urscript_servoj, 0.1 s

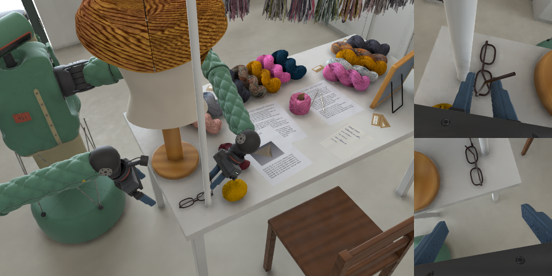R joints 92 5 -75 79 94 -80 -12, 791 298 180, 1 44 -90, 100 -6 -1, 110. L joints -62 115 51 80 150 -77 -93, 798 528 79, -2 -72 -69, -100 4 0, 25. Torso joints 397. Camera 1558 198 1131, -65 28 -70, 44 89 -5
servoj([1.6026, 0.0844, -1.3049, 1.3807, 1.6484, -1.3939, -0.2105]) # right
rq_move(0) # right
servoj([-1.0737, 2.0007, 0.8904, 1.4039, 2.6265, -1.3399, -1.6158]) # left
rq_move(197) # left
set_torso([0.397])

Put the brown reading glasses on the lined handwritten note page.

rq_move(254) # left
